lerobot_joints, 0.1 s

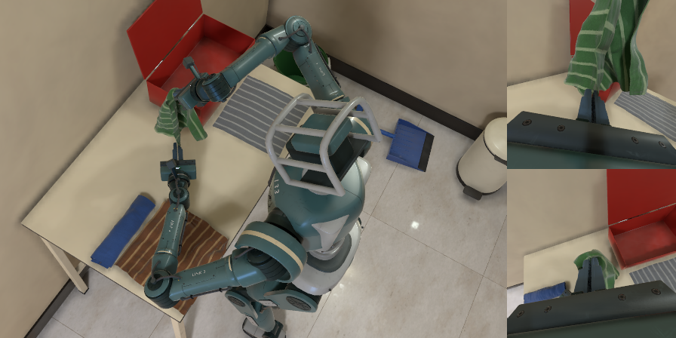R joints 118 27 -95 105 -106 87 85, 525 -80 377, 67 -8 -74, -11 -99 1, 3. L joints 55 37 -85 104 -27 -13 -92, 510 -31 149, 58 -80 -16, -81 -59 0, 2. Torso joints 412. Base. Camera -72 705 1758, 18 -44 -88, -86 -50 7
{"right_j1.pos": 118.0, "right_j2.pos": 26.9, "right_j3.pos": -95.5, "right_j4.pos": 105.3, "right_j5.pos": -106.2, "right_j6.pos": 86.8, "right_j7.pos": 84.7, "right_grip.pos": 2, "left_j1.pos": 54.9, "left_j2.pos": 37.4, "left_j3.pos": -84.7, "left_j4.pos": 103.9, "left_j5.pos": -27.3, "left_j6.pos": -13.3, "left_j7.pos": -91.6, "left_grip.pos": 2, "t1.pos": 411.7, "forward.pos": 0.0, "left.pos": 0.0, "turn_left.pos": 0.0}

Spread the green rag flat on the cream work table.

{"right_j1.pos": 117.8, "right_j2.pos": 27.6, "right_j3.pos": -95.3, "right_j4.pos": 105.6, "right_j5.pos": -106.0, "right_j6.pos": 86.1, "right_j7.pos": 83.1, "right_grip.pos": 5, "left_j1.pos": 56.2, "left_j2.pos": 37.8, "left_j3.pos": -85.5, "left_j4.pos": 103.8, "left_j5.pos": -26.6, "left_j6.pos": -12.4, "left_j7.pos": -91.5, "left_grip.pos": 0, "t1.pos": 411.7, "forward.pos": -0.1, "left.pos": 0.2, "turn_left.pos": 0.0}
